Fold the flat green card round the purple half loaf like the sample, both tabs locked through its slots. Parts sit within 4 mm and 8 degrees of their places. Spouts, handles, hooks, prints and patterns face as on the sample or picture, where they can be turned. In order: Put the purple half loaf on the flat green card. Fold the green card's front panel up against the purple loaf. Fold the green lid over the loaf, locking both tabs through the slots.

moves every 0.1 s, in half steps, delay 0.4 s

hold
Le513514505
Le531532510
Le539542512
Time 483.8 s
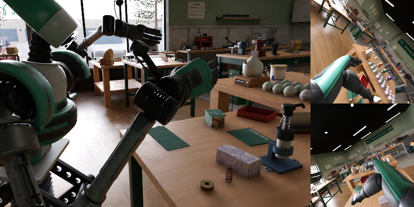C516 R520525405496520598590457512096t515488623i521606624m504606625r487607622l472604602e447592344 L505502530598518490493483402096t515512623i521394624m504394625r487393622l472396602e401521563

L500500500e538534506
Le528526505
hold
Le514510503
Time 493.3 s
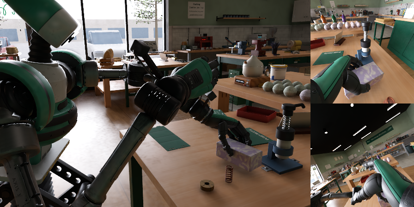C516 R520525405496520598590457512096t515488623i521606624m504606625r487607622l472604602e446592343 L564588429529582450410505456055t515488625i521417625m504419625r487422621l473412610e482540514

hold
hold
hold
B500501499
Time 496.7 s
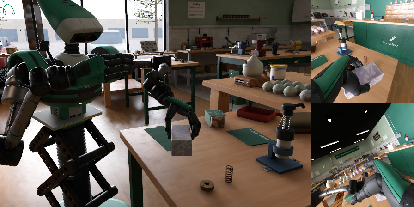C516 R469525443560520578576457452096t515488623i521606624m504606625r487607622l472604602e373592443 L518579432490582443403505524055t515488624i520417625m504419625r487422621l473412610e510536551

B482563441
B482562442
B482560443
B482559444
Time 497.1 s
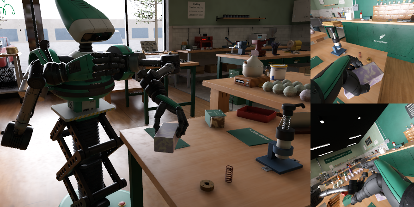C516 R462525457573520566567457439096t515488623i521606624m504606625r487607622l472604602e367592474 L508579438480582446409505541055t515488624i520417625m504419625r487422621l473412610e521536556

B483558445
B484556446
B484554448
B484552451
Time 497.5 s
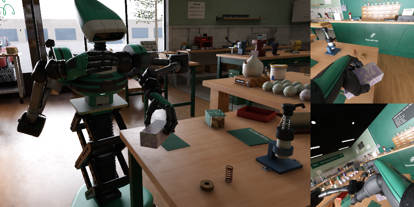C516 R457525475584520551554457427096t515488623i521606624m504606625r487607622l472604602e367592513 L498579447470582451418505558055t515488624i520417625m504419625r487422621l473412610e535536560

Lt503468493 B484550453
B485548455
B486546456
B487543459
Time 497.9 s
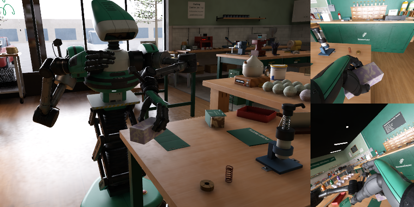C516 R455525489591520537542457420096t515488623i521606624m504606625r487607622l472604602e372592540 L491579455463582456429505570055t515488624i520417625m504419625r487422621l473412610e545536561

B488540462
B488537465
B489534467
B490531470
